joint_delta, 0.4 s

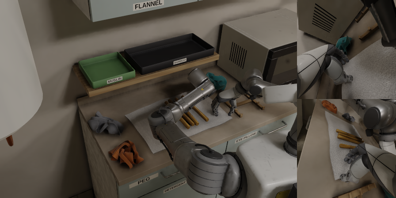R joints 55 49 -51 109 77 -63 -5, 631 -99 19, 0 1 -100, 36 93 0, 47, tips 13 19 135, 24 82 135, 6 82 135, -12 83 131. L joints 68 20 -61 71 43 -51 5, 822 -42 21, 36 14 -92, -55 83 -9, 47, tips 13 -19 134, 25 -83 136, 6 -83 135, -11 -83 131. Torso joints 663. Base. Camera -419 521 996, 78 -18 -61, -23 -97 -1

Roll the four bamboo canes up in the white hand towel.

R500499499498500499499502t500499500i501502500m500501500r500500500 L498503501503500500499501t500500500i500499500m500500500r500500500
